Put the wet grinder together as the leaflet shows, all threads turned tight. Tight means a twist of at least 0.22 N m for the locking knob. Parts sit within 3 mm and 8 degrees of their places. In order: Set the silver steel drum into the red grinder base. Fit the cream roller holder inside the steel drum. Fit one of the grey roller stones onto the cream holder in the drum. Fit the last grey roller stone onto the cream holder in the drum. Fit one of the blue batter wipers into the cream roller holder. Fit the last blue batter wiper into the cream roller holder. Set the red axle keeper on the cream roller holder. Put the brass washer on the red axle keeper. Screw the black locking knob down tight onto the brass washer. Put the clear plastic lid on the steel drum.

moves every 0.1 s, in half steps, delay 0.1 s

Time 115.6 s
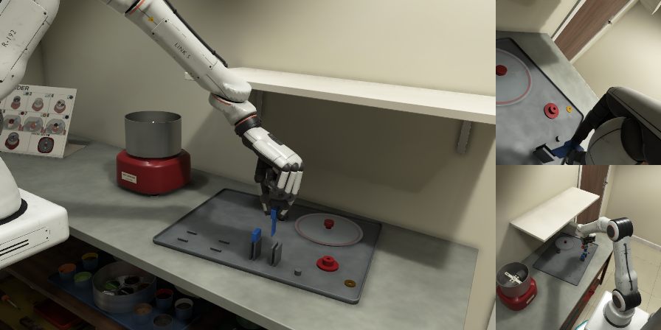C519 R518592469496599484594498466000t521551676i523580678m509562592r486558581l470558574e411467453

R416424513496500495500
R412426515495502496500
R413430517497502498500
R413436523497502498500
R413440527496502499500
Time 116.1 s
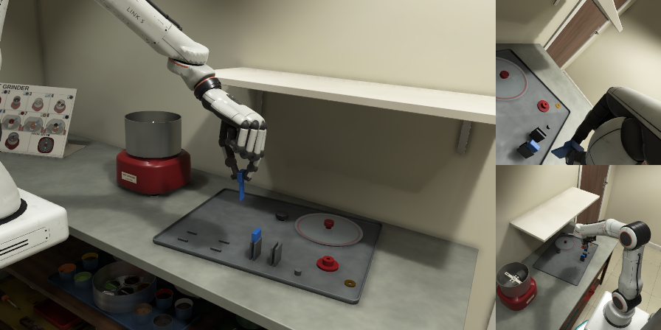C519 R496572473502598481593491465000t521551676i523580678m509563589r486560580l469559573e387457445

R408446534496504502500
R409450539498504503500
R409456542499506504500t503511496i501490496m500501500r499501499
R410460548498506506500
R412464555498506506500
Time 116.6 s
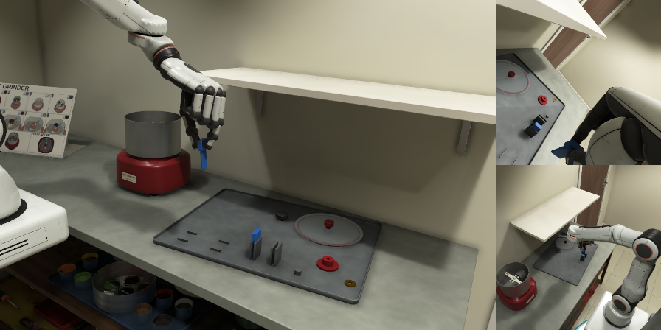C519 R472557482504598479592488463000t521551676i523580678m509563589r486560580l469559573e371454437

R415468561500506507500
R417472565500506507500
R420476570500506507500
R424480576501506508500
R428484581501506508500
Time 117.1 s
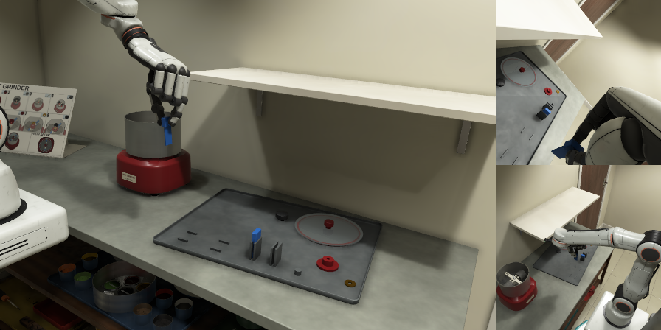C519 R449549499501597478590490458000t521551676i523581678m509564589r485560579l469559573e370454436

R433488584501506508500
R436490590501506508500
R442492592502506507500
R447492595504504505500
R453494600504504505500
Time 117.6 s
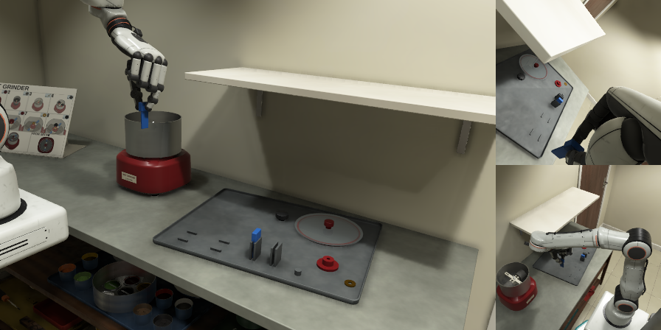C519 R431545522495598479588494453000t521551676i523581678m509564589r485560579l469559573e373456451

R461498600504504505500
R467500605505504504500
R471500606
R474502605506502502500
R477502605506502502500
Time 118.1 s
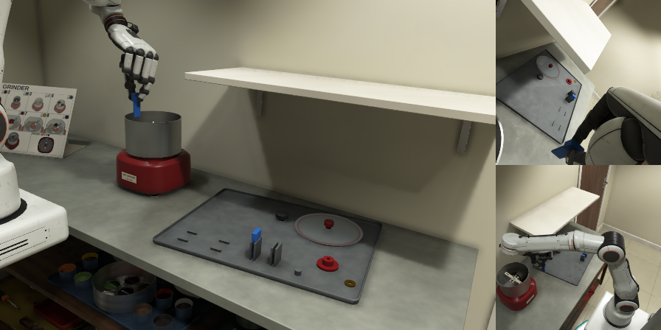C519 R420544550493598481587497450000t521551676i523581678m509564589r485560579l469559573e375464474

R479502606506502502500
R479508602506502502500
R483526580506502502500
R490544550504502501500
R496556522
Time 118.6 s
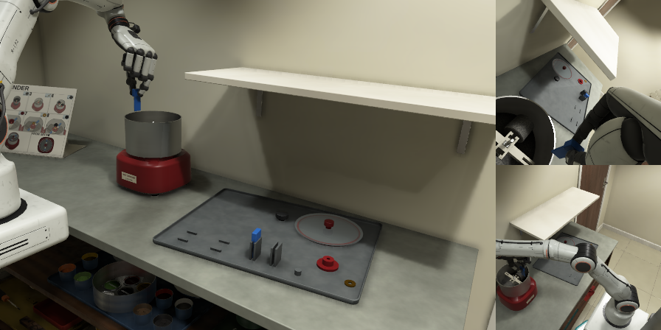C519 R414547577491598483585499448000t521551676i523581678m509564589r485560579l469559573e376481497

R500560507
R500556500
R501548498
R501528498
hold
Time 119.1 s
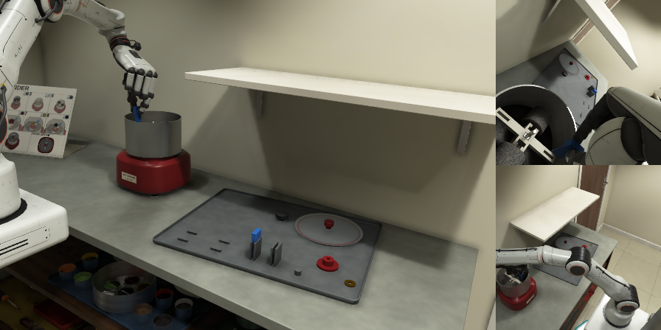C519 R413562580491598484585500448000t521551676i523581678m509564589r485560579l469559573e376485501

hold
hold
hold
hold
R502498494
hold
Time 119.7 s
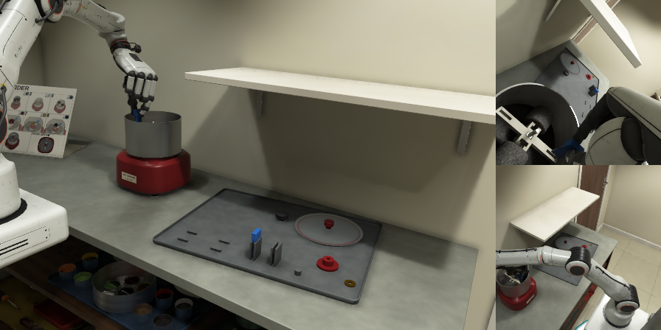C519 R413563580491598485585500448000t521551676i523581678m509564589r485560579l469559573e376485501

R504498495t503511498
R502498497
hold
hold
R500500497502502501500
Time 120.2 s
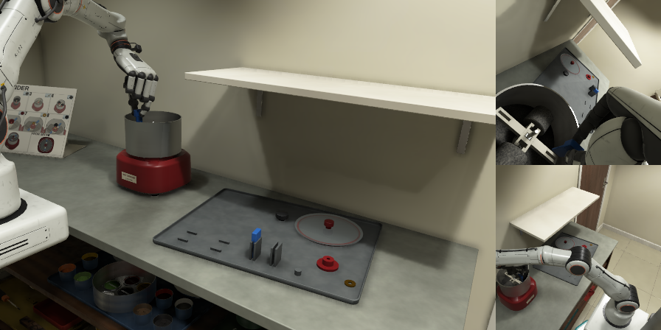C519 R414563580491598485585500448000t522551677i523581678m509564589r485560579l469559573e376485500

R500502497503506502500
R501504498505508504500
R501504498505508504500
R502504497506508502500
R501506498506508502500
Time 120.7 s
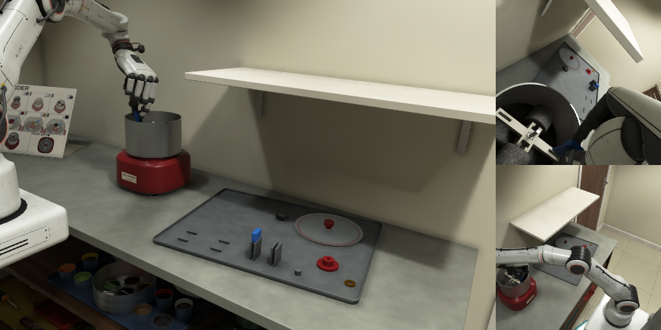C519 R413565580488599489582504443000t522551677i523581678m509564589r485560579l469559573e377485500

R501506498503506502500
R500506497
R501504496502502501500
R501504496
R501504496500500500500
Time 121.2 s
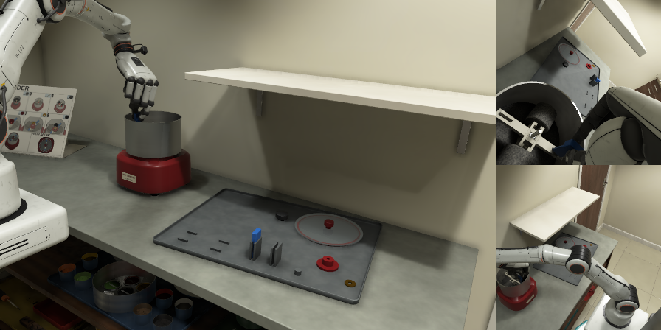C519 R413567581486599492579506440000t522551677i523581678m509564589r485560579l469559573e378485500

R500506497
R501508498
R500498497
hold
R500498497
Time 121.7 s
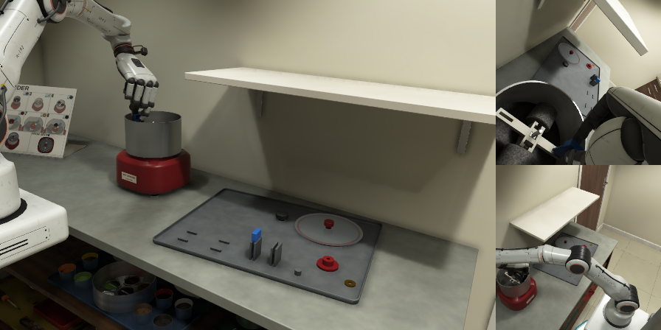C519 R413567581486599491580506440000t522551677i523581678m509564589r485560579l469559573e378485500

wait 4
R502496497
R502492497500498500500
R501490496500496500500
R500494497500492500500
R501498496500490500500
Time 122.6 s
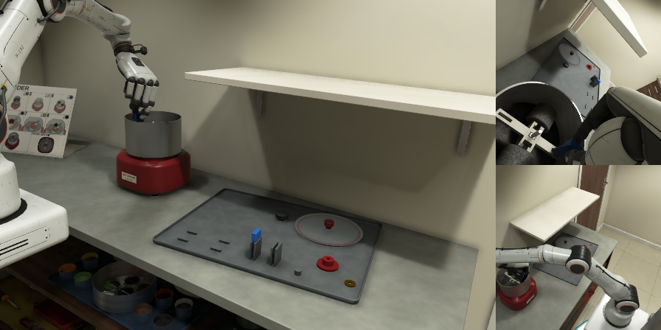C519 R414566580486599491580506441000t522551677i523581678m509564589r485560579l469559573e378484500

R501498496500490500500
R501496496500488500500
R501496496500488500500
R502498497500492500500
R502502497500496500500
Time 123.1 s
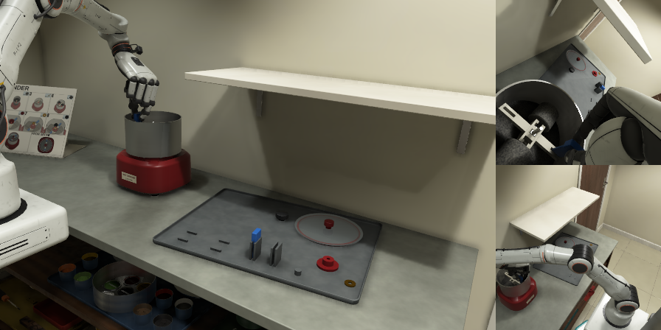C519 R414566580487599489586506450000t522551677i523581678m509564589r485560579l469559573e377482498

R502504497
R501504496
R501504496
R500504497
R500506497
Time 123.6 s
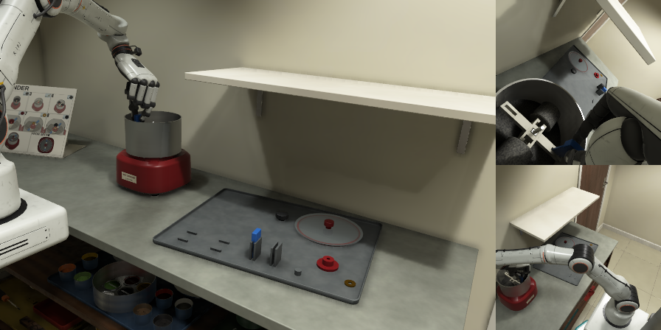C519 R414568580488599489587505451000t522551677i523581678m509564589r485560579l469559573e377482498

R500508497
R502510497
R502510497500498500500
R501510496t501512496i501490497
R500508497
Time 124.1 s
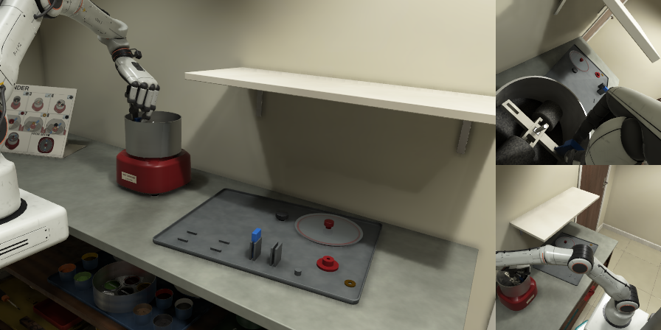C519 R414570580488599489587505452000t522551677i523581678m509564589r485560579l469559573e377482498

R500508497
R501508498
R501510498
R501508496
R501508496
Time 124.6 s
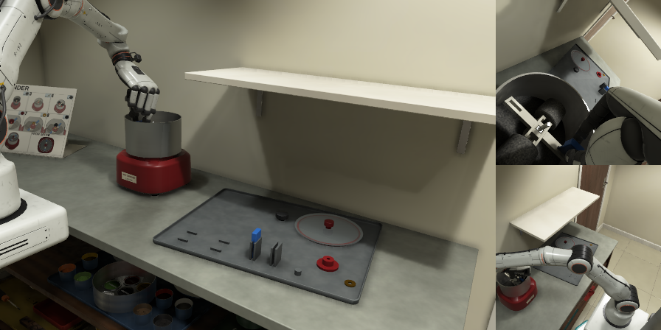C519 R414574580488599489587505452000t522552676i523581678m509564589r485560579l469559573e377483499

R502508497502498501500
R502510497
R501508496
R500508497
R500508497
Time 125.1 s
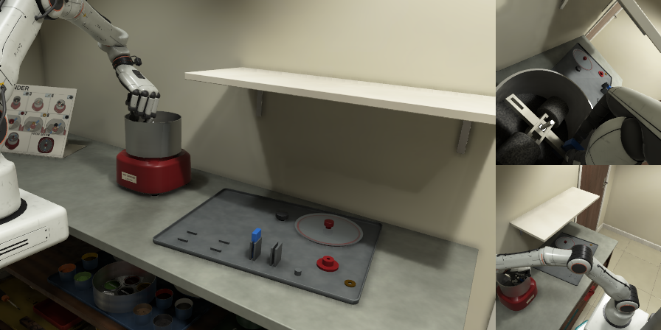C519 R414576580487599489588506453000t522552676i522581678m509564589r485560579l469559573e377483499

R501508498
R502508497500498500500
R502506497
hold
hold
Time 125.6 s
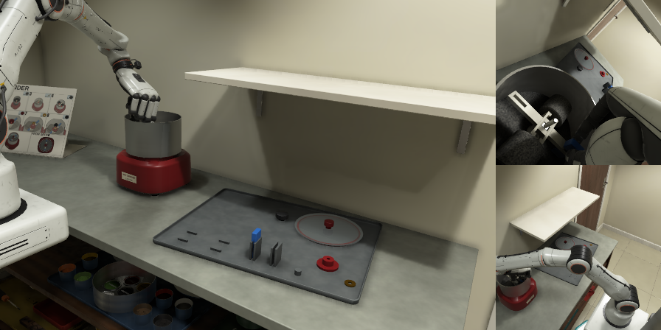C519 R414579580488599489588506453000t522552676i523581678m509564589r485560579l469559573e377484499

Rt501507498i501492498
Rt500502499i500498499
Rt500499500i500501500
Rt500499500i500502500
Rt500499500i500502500
Rt500498500i499503500
Rt500494500i499506500m500500503r500499502l500499502
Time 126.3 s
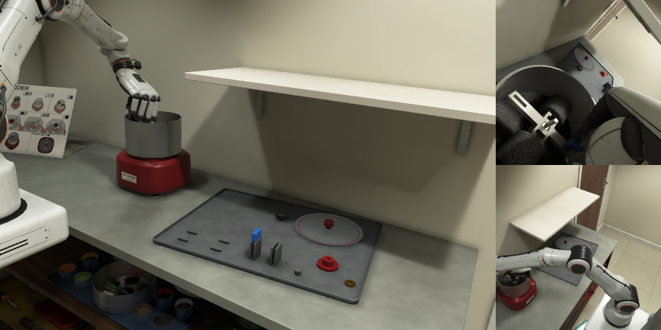C519 R414579580488599489588506453003t521550676i523583678m509564589r485560579l469559573e377484499

R500498497t500488500i499511500m500497506r500499505l501497504
Ri499510500m499498511r500498505l501497508
Rm499499506r500498509l501499505
Rm500500504l501499503
Rm500500505r500499506l501500502
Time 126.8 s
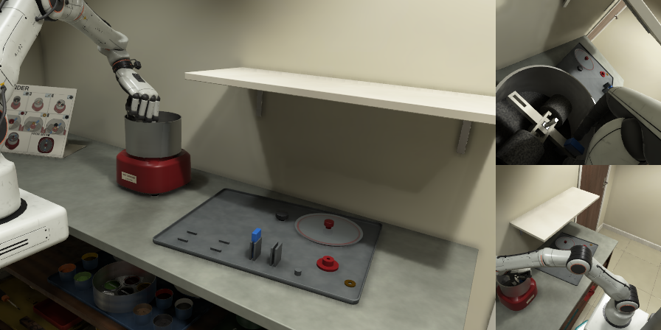C519 R414579580488599488588506453019t521538676i521595678m509561598r486558586l469556579e377484500

R501494496m500500506l500500502
R502474494m500501508r500500503l500500502
R502448494m500502508l501500502
R503420490m500501504l501500502
R505410476m500501500l501500502
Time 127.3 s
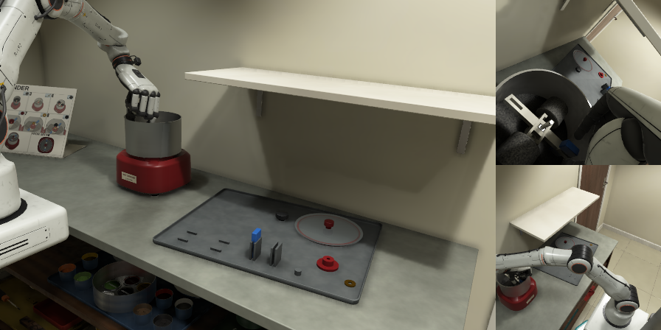C519 R414574580488599489588506453020t521537676i521596678m509561606r486557593l469556582e377482498

R516430445498502496500m500500498
R523458415496502495500
R527478400495502494500
R530484395495502494500
R533496398492502494500
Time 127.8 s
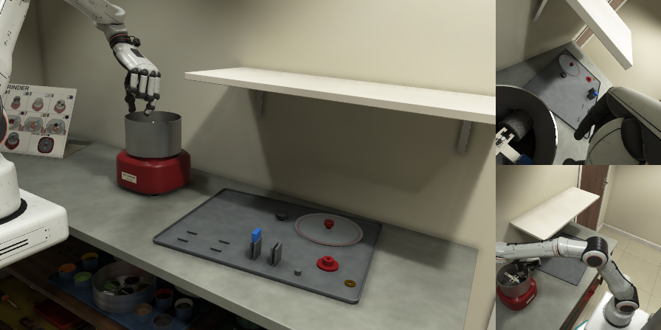C519 R419558564491599488588503452020t521537676i521596678m509562606r486557594l470556584e376470483

R538504399492502494500
R543516402491502496500
R549524404491500496500
R554534410491498496500
R555538416491498496500
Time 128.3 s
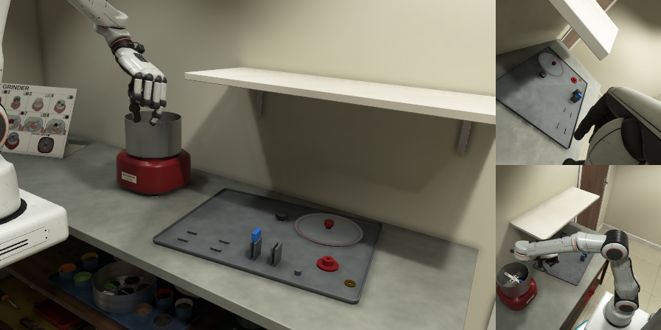C519 R429560538494598483587497452020t521537676i521596678m509562606r486557594l470556584e377461466

R558542421491498498500
R562546424491498498500
R563548425491498498500
R564548428492498497500
R567550430494496498500
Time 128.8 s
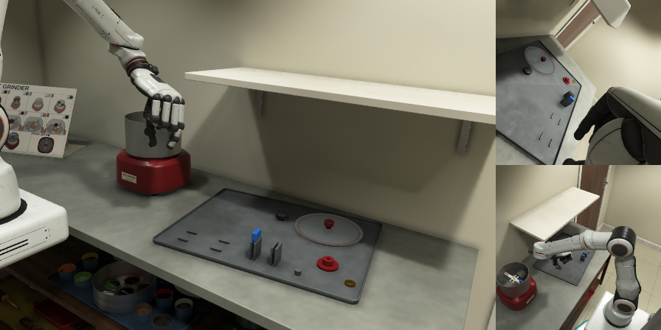C519 R445572517495597476588493454020t521537676i521596678m509562606r486557594l470556584e380459461

R569552434494496498500
R574552438494498501500
R574550440494498501500
R576550442497496500500
R579548444
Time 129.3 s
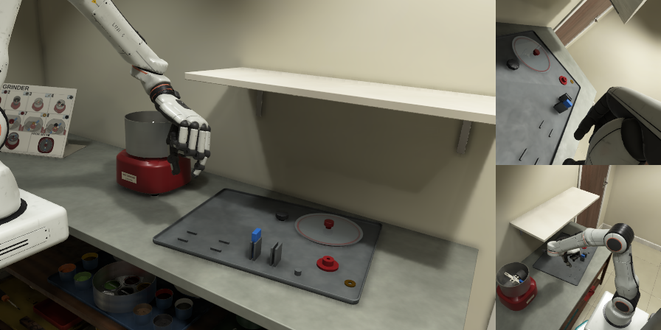C519 R464585499494595471589492456020t521537676i521596678m509562606r486557594l470556584e388461462

R583544445499498502500
R586540447500498503500
R589538451503498502500
R590534452503498502500
R591532455503498502500
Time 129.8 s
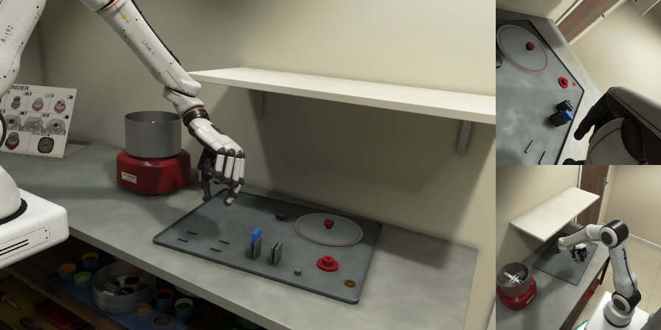C519 R487597485491595471590496458020t521537676i521596678m509562606r486557594l470556584e402466463

R585528459503500502500
R567520467504500501500
R547514477
R521506488
R505502496
